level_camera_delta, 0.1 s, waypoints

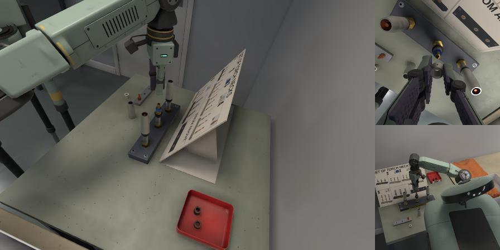R -44 329 471, 0 100 0, 34 0 -94, 16. Base. Camera 526, 10 71 70, 99 -14 0

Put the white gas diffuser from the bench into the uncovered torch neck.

R501505501500499499496 B500500500
